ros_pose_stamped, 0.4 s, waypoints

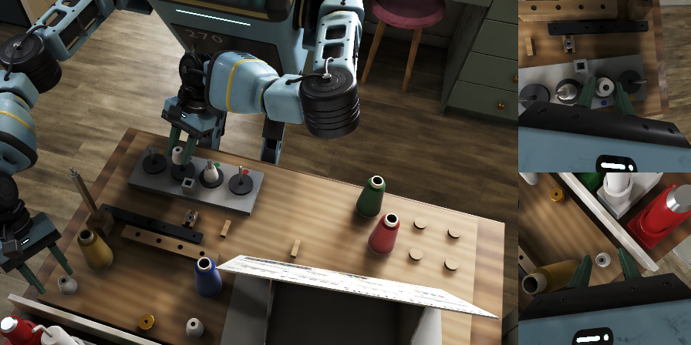R 739 -136 76, 25 43 -86, 86 -51 0, 48. L 398 -13 96, 47 -17 -87, -32 -95 1, 32. Base. Camera 985 360 966, -56 -17 -81, -30 95 0
right_pose: {position: {x: 0.7391, y: -0.1362, z: 0.0765}, orientation: {x: -0.839, y: -0.478, z: -0.226, w: 0.130}}
right_gripper: {position: 0.0477}
left_pose: {position: {x: 0.3978, y: -0.0130, z: 0.0961}, orientation: {x: 0.954, y: -0.156, z: 0.253, w: 0.047}}
left_gripper: {position: 0.0319}
base: {forward: 0.0000, left: 0.0000, turn_left: 0.000}

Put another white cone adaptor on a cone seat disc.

right_pose: {position: {x: 0.7393, y: -0.1360, z: 0.0765}, orientation: {x: -0.839, y: -0.477, z: -0.226, w: 0.131}}
left_pose: {position: {x: 0.3982, y: -0.0113, z: 0.0559}, orientation: {x: 0.954, y: -0.156, z: 0.253, w: 0.047}}
left_gripper: {position: 0.0003}
base: {forward: -0.0001, left: 0.0000, turn_left: 0.000}
